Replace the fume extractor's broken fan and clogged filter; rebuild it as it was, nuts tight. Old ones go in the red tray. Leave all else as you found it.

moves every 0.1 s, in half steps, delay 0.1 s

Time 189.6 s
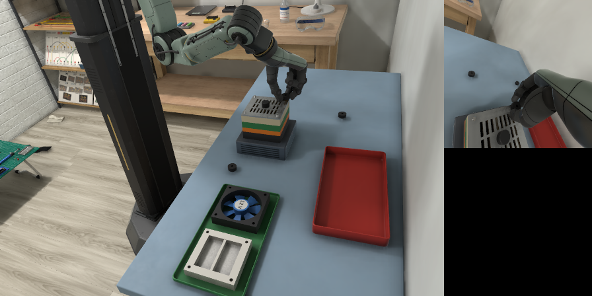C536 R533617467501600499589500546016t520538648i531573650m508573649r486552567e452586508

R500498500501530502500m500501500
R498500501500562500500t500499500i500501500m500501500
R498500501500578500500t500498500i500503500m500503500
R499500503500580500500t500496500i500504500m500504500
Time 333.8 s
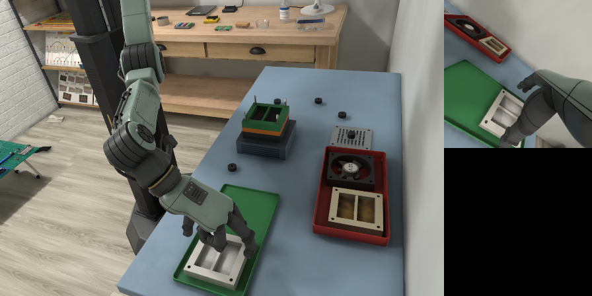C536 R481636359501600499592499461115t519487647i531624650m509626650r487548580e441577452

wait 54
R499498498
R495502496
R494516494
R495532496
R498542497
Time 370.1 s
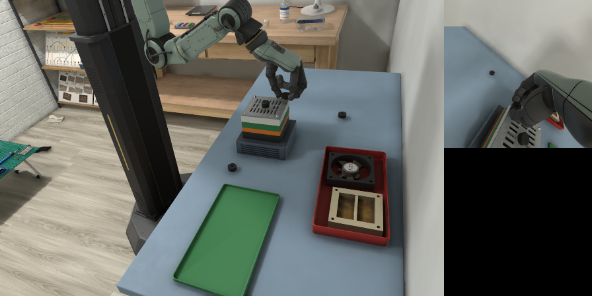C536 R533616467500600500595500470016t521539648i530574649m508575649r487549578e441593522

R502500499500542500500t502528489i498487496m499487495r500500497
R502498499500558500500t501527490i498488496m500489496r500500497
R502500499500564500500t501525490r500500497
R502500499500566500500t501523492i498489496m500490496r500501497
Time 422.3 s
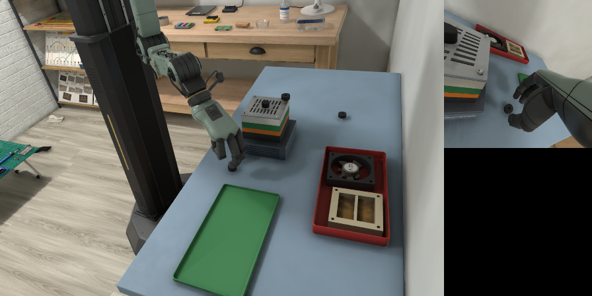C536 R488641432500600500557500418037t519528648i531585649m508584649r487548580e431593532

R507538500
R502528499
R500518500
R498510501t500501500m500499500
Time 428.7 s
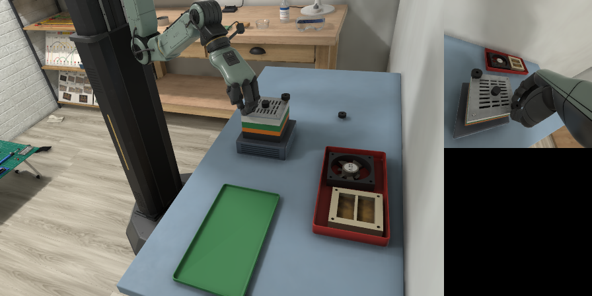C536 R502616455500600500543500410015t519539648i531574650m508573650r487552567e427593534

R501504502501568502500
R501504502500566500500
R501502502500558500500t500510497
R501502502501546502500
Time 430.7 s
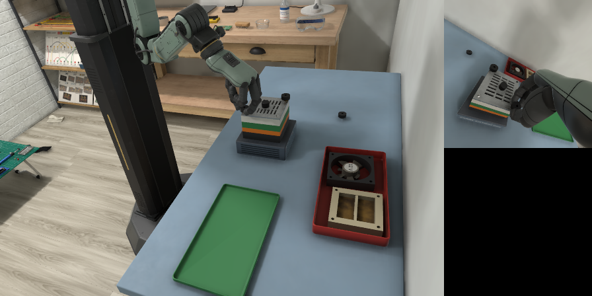C536 R502616455500600501580500440015t520539648i531573649m507573649r487549573e430593533

R502498499500554500500t501513496i499495498m500494497r500501497
R500500500500562500500r500501497
R500500500498564501500
R502498499498564501500r500501498
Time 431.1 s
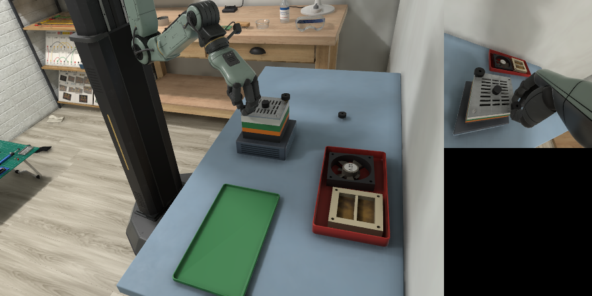C536 R502616455500600501549501413015t519539648i531574649m507574649r487551569e428593534

R502498499500566500500t502515495i499493498m500492497
R500500500501568502500t502516495
R501498497501564502500t501508498i499497499m500496499
R501498497501554502500t500499500i499500500m499500500r500500501
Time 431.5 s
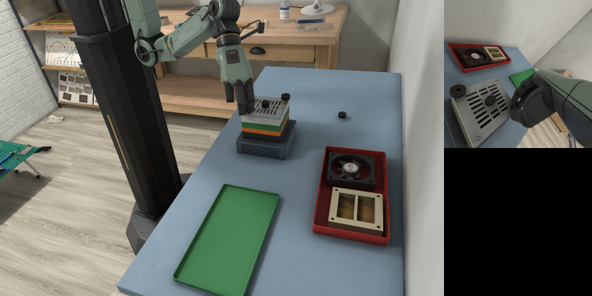C536 R503616455500600500501500400015t519539648i531573649m508574649r487551567e431593529

Ri500501500m500501500
R499500498501488502500t501500500i500501500
R498500501500456500500t501500500i500502500m500501500
R498500501500438500500m500502500
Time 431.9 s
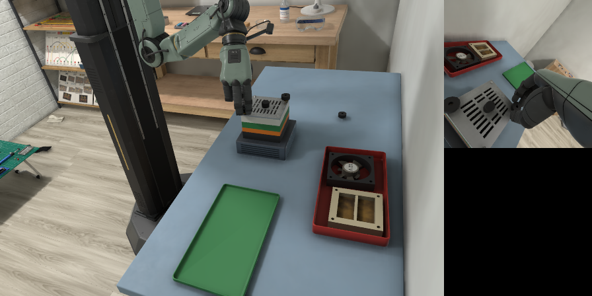C536 R503616455500600500493500400019t519536649i531574649m507575650r487551568e435593527

R498500501500430500500t499497500i500504500m500504500
R497500499500432500500i500503500
R497500499502434499500i500501500
R500500500501436497500t500499500i500501500r500498505
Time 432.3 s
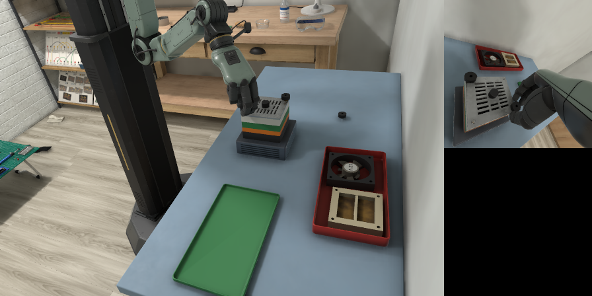C536 R503616455499600501542501409026t519533649i531578649m507579650r487551568e428593532

R500500500499436498500t501502500i500501501m501499500r500497512
R498500501499436498500t501506500i500498501m501496500
R499500498502436499500t501505500i500496500m501495500
R499500498502440499500t500504500i500494500m500495500
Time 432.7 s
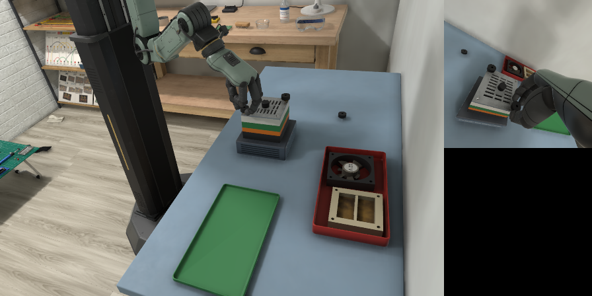C536 R502616455499600500580500440021t519537649i531578650m508577650r487548579e429593533

R501500497500444500500t500508498i500496499m500497499r500500499
R500500500500472500500t501519494i499492497m499494497r500500496
R500500500502514499500t502523492i498490496m499492496
R501500502502546499500t501519493i498491497m500494497r500500496
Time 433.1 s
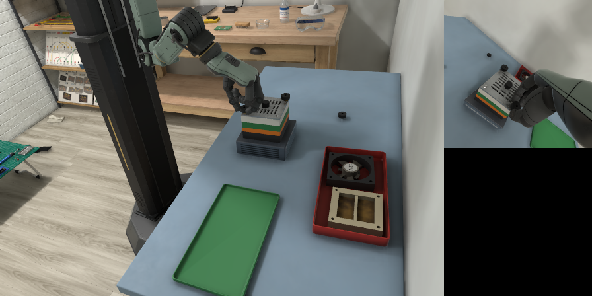C536 R502616454500600500594500465016t520539648i531575650m508573649r487548577e433593528

R501500502500560500500t502520493i498490497m500493497r500500497
R503500501498564501500t502519494i499489497r500500497
R502500499498566501500t502521494m500491497r500501497
R502500499500566500500
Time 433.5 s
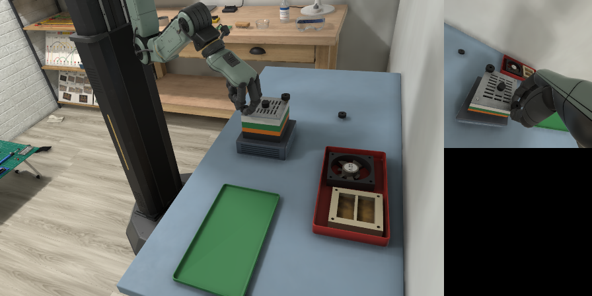C536 R502616455500600501570501428015t519539648i531574650m508573649r487549573e429593533

R502500499500564500500t503520493m500493497r500501497
R502500499498564501500t502516495i498492498m499494498r500501497
R502500499498568501500t502513496i498494498m499495498r500501497
R502500499500572500500t502512497m500496499r500501498
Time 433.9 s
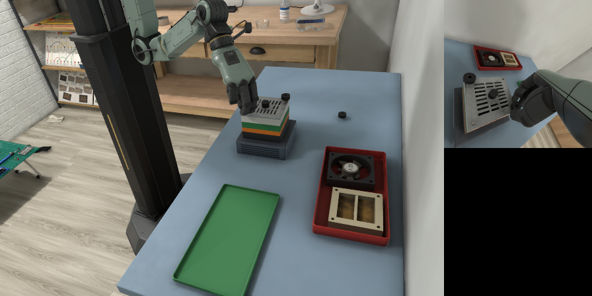C536 R503616455500600501528501404016t519539648i531575650m508573649r487550569e428593532

R502500499500568500500t501506498i499497499m500498499r500501500
R502500499501556502500t500501500i501500500m501500500r500499501
Rt500500499
R499500498500488500500t501500500i500501500m500501500r500499501
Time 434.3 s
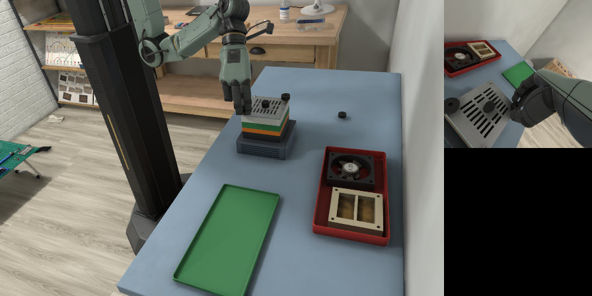C536 R503616455501600501484501401018t518537649i531575650m508574650r487550569e435593527

R500500500500456500500t501500500
R498500501500438500500t501500500i500502500m500502500
R498500501500432500500t500496500i500505500m500505500r500500501
R499500498499432498500i500504500m500506500r500499505
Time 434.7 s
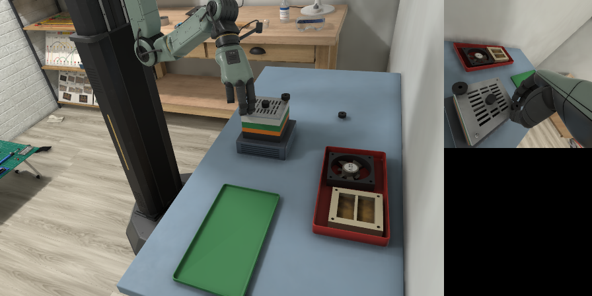C536 R503616455500600501519501402021t519536649i531577650m508576650r487550570e431593530

R499500498499436498500r500499507
R500500500499438498500m500501500r500499507
R498500501499438498500
R497500499500436500500r500500503
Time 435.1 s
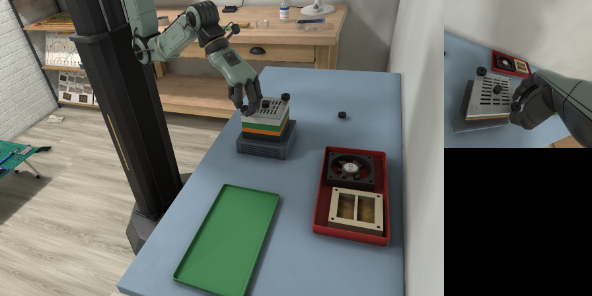C536 R503616455500600500563501422029t519533649i531580650m508581650r487548577e428593534

R499500498500436500500
R501500497502434499500t501502500i499498500m500499500
R500500500502430499500t501505500i499495500m500496500
R499500498500426500500i500495500m500496500
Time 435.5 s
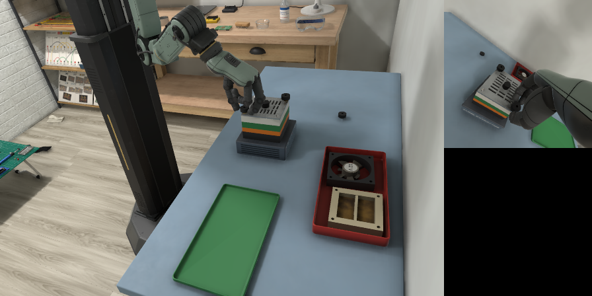C536 R503616454500600500593500463027t519534649i531579650m508580650r487548579e432593530

R499500498501430502500t500504500i500495500m500496500
R499500498501440502500t500501500i500499500m500499500
R500500500503478501500t501515496i499493498m500494498r500500498
R500500500503524501500t502527490i498486495m499489495r500500496
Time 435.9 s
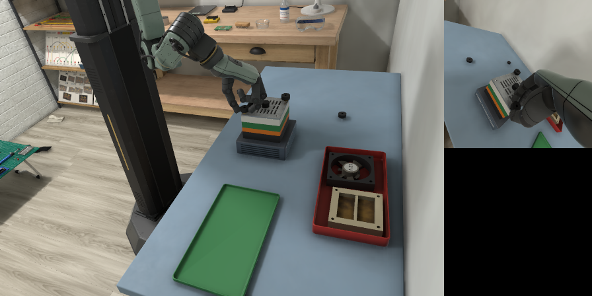C536 R502616454500600499600500509019t520537649i531576650m508576649r487548579e438593518

R499500503501556502500t503528489i498486495m499489495
R501500502500570500500t503524491m499491496r500500496
R503500501500574500500t503523492r500500497
R503500501498572501500t503521493i498487496m500492497r500500497
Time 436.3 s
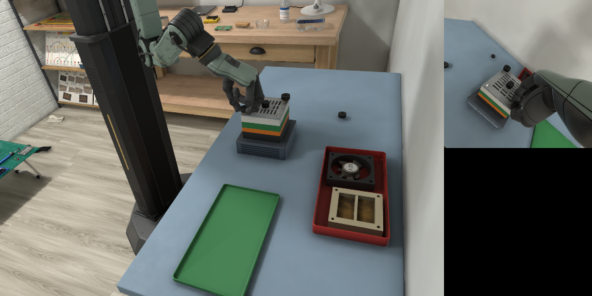C536 R502616454500600501594501467014t519540648i531574650m507573648r487549574e434593526

R503498501498568501500t503520493i498488496r500501497
R501498502497566499500t503519494i498489497m500494498r500501497
R500500500497564499500t503517495i498490497r500501497
R502500499500564500500t503516495i498491497m500495498r500501497
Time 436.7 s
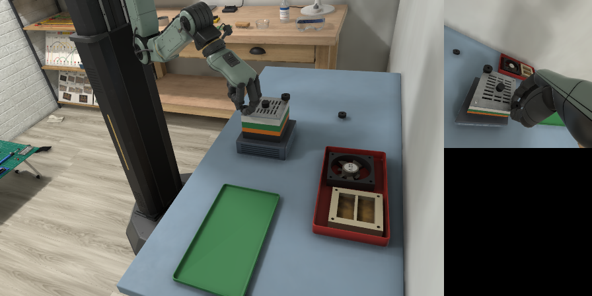C536 R502616455500600501566501425015t519540648i531574650m508573649r487550570e429593534

R502500499500562500500t503515495
R502500499498564501500t502513496i498492498m500496499r500502498
R502500499499568503500
R502500499501570502500t502514496
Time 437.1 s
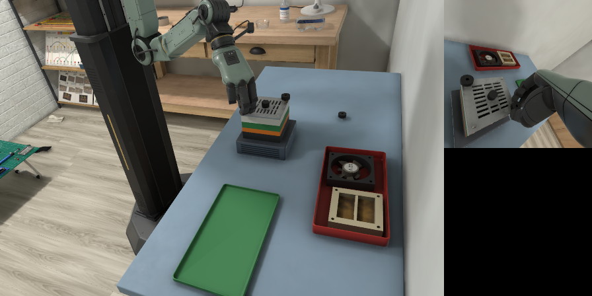C536 R503616455501600500522500403015t519539648i531574650m508573649r487551567e428593532

R502500499500562500500
R502500499501550502500t502513497m500497499
R502500499501530502500t503512497i499493498
Rm500498499
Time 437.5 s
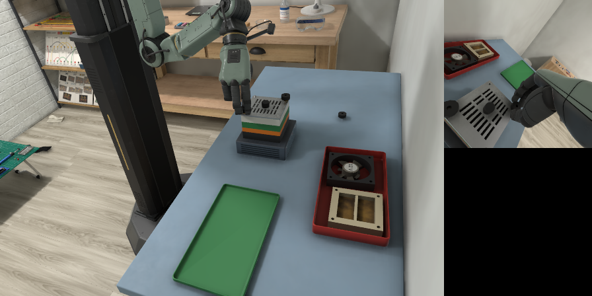C536 R503616455501600500480500402016t519539649i531574650m508573649r487552567e436593526

R500500500t503511497i499494498
Rt503510497
R500500500501498502500t502506499i499496499m500499500
R500500500501482502500t501502500i500498500
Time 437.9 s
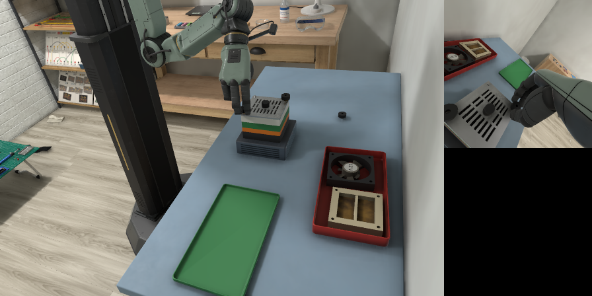C536 R503616455500600500478500402016t519538648i531574650m508573649r487552567e437593526

R500500500500462500500t499500500i500499500m500501500
R499500498500444500500t499500500i500501500
R499500498500434500500t500499500
R498500501499432498500i500501500m500501500
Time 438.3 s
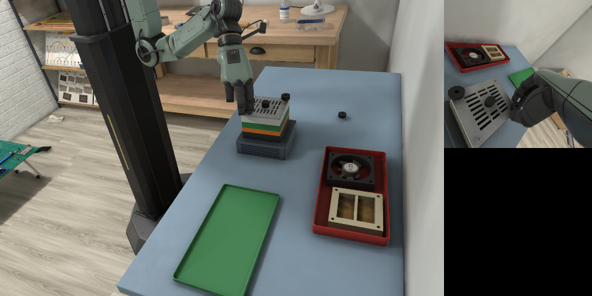C536 R503616455499600501511501401019t519537649i531575650m508574649r487552567e432593529

R498500501501434497500t500498499i500503500m500503500
R500500500501436497500t499495499i500505500m500506500r500499503
R500500500499438498500m500506500r500498506
R499500498500438500500t500497500m500503500r500499506
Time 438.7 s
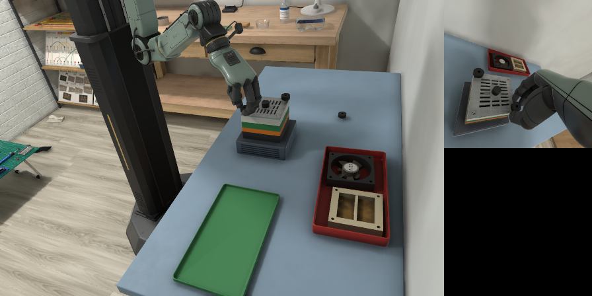C536 R503616455500600501558501418027t519533648i531579650m508579649r487551569e428593533

R499502498500436500500m501500501r500499507
R499502498500436500500t501501501r500499506
R499500498500432500500t500504500i500495499m500498500r500498505
R499500498502428499500t500505500i500493500m500495500r500499503
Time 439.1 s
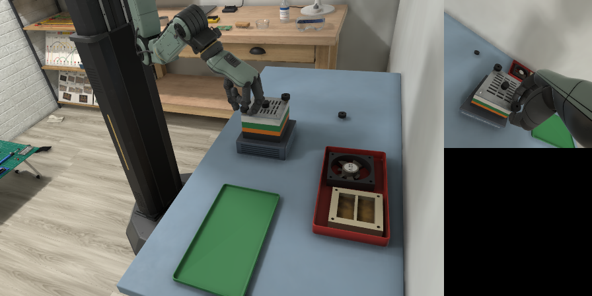C536 R503616454499600500589501455029t519532649i531580650m508580650r487549578e431593531

R499500498502426499500t500505500m500495500
R499500498501434502500t500504500m500495500
R500500500501452502500t500500499i499498499m500499500
R500500500503496501500t501511496i498491497m499495497r500500498
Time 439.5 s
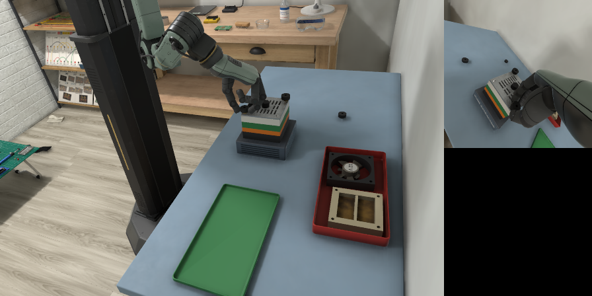C536 R503616454500600499600500505019t520537649i531575651m508575650r487548580e437593520

R498500501503538501500t502522492i498487495m499491495r500500496
R499498503500564500500t502521493i498488496
R499498503498574501500t502519494i498488496m500493497r500500496
R501498502498574501500t504523492i498486495m500491496r500500497
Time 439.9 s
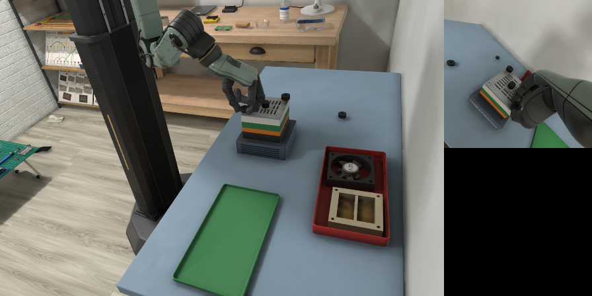C536 R502616454500600501597501475015t518539647i531573650m507573648r487549576e435593524

R500498500500570500500t504525491i497485495m500490496r500500497
R500498500499566498500t504524491i497486495r500501497
R501498502497564499500t504523492r500501497
R501498502498562501500t504522493i498487496m500492497r500501497
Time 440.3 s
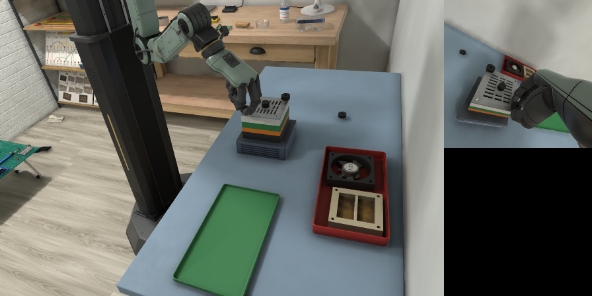C536 R502616455500600501571501430014t518539647i531573650m508572648r487549572e429593533

R500498500498562501500t504520494r500501497
R500498500500564500500t504519494i498488496m500493497
R502500499500566500500t503517495i498489497m499493498r500501498
R502500499501568502500t503514496i498490497m499495498r500501499
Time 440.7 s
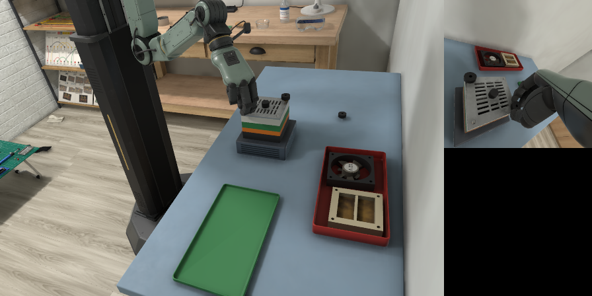C536 R502616455501600501530500405014t519539648i532573650m508572648r487550568e428593533

R502498499501566502500t502509498i499494498m500497499
R502500499501558502500t500502500i500499500m501500500r500500501
R500500500501536502500t500501500i500501500m501501500r500499501
R501500502501496502500t501501500i500502500
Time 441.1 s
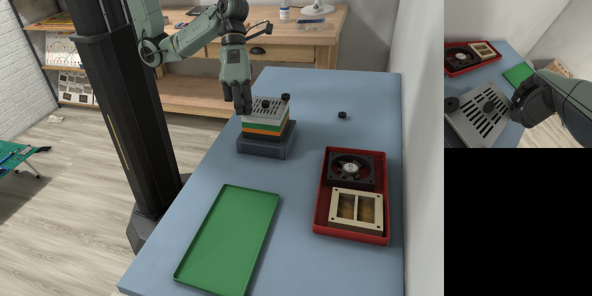C536 R503616454501600500484500401017t518537648i532573650m508573649r487551568e435593527

R500500500501460502500t501500499m500501499
R500500500500440500500i500501499m500501499
R500500500500432500500t500497500i500504500m500504500
R498500501500432500500t500495500i499506500m500506501r500499504
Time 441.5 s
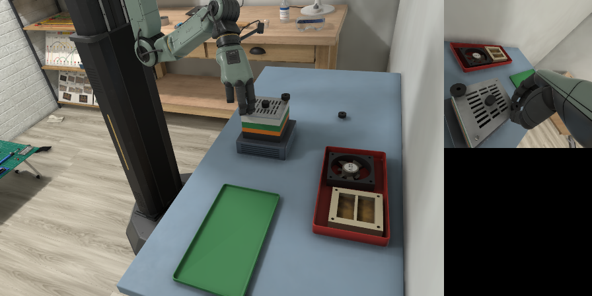C536 R503616455499600501516501401020t519536648i532575650m508575648r487550568e431593529

R498500501499434498500t501495500m500506501r500499506
R500500500501436497500t501498500m500503501r500499507
R500500500502438499500r500499507
R499500498500438500500m500499500
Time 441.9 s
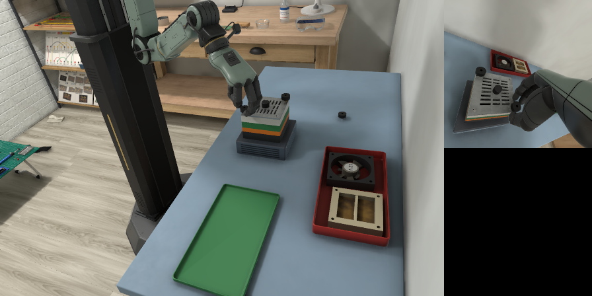C536 R503616455499600501561501421030t519531648i531580650m508581650r487549576e428593534

R499502498500436500500
R499500498502434499500i500499500r500500501
R499500498502430499500t500504500i500495500m500496500
R500500500502426499500
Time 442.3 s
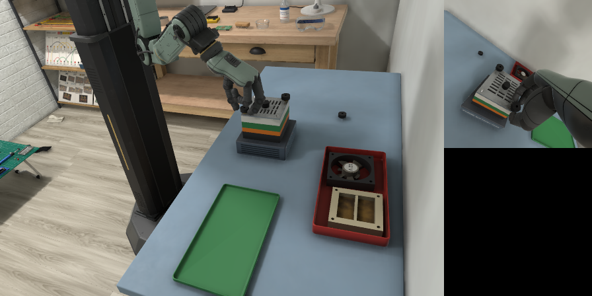C536 R502616454499600500592501460029t519532648i531580650m508580650r487548579e432593530

R500500500500430500500i500495500m500495500
R499500498500438500500t500503500i500496500m500496500
R497500499503468501500
R498500501503514501500t500503501i499500500
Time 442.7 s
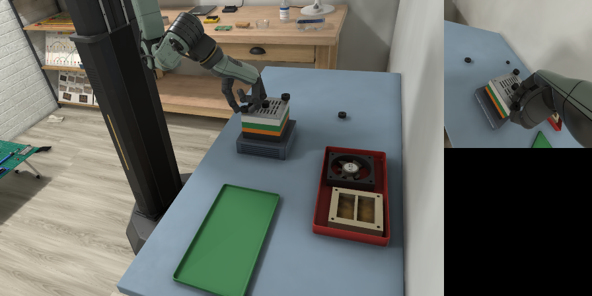C536 R503616454500600499600500508019t520536648i531575650m508574650r487548579e437593519

R499500503501550502500t500506499i499495499m500497499
R499500503501570502500t502520493i498488496m499490496r500501497
R499502503500574500500t504529488i497483494m499485493r500500496
R501500502500572500500t504521492i498487495m499488495
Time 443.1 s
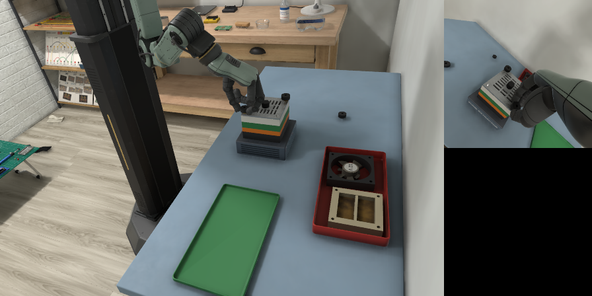C536 R502616454499600501595501469015t519539648i531573650m508573649r487549578e435593525

R500500500498568501500t503518494i498488496m499490496r500500497
R500500500498566501500t503516495i498489497m500491497r500500497
R501500502498564501500t502516495i498490497m500492497r500500497
R501500502498564501500t502514496i498491497m500493497r500501497
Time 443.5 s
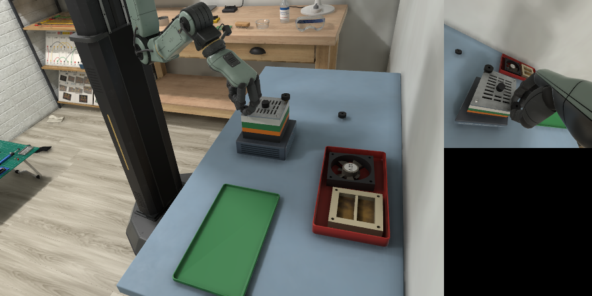C536 R503616454500600501567501426015t519539648i531573650m508572649r487549573e429593533

R500500500500562500500t502512497i499492498m500494498r500501497
R500500500500562500500t502511497r500501497
R501500502500566500500t502511497i499493498m500495498r500501497
R501500502500570500500t501508498i498495498m500496498
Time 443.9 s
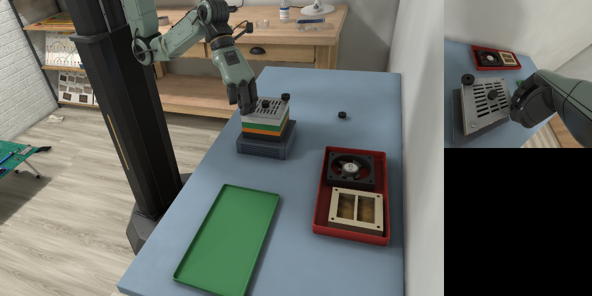C536 R503616455500600501525500403015t519538648i532572650m508572650r487550569e428593532

R501500502501564502500t501504499i499498499m500498499r500500501
R503500501501552502500t500499500i500499500m500499500
R500500500501520502500i501500500m500501500
R500500500501480502500i500501500
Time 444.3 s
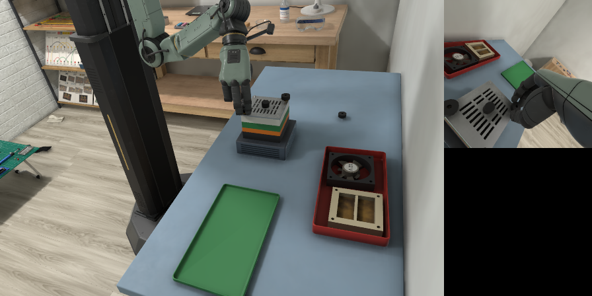C536 R503616454501600500483500402018t519536648i532573650m508573650r487550570e436593527

R500500500501450502500t501500500m500501500
R498500501500434500500t500498500i500502500m500502500
R500500500499430498500t500494500i500506500m500507500r500499502
R500500500499434498500i499507500m500508500r500499505
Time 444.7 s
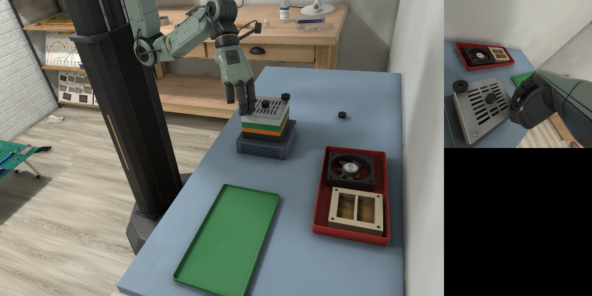C536 R502616455499600501521501402021t519535648i532576650m508575650r487550570e431593530

R500500500501436497500t500498500i499504500m500505500r500499507
R500500500502436499500t500501500m500501500r500499506
R500500500500438500500m500499500r500500504
R499500498499438498500
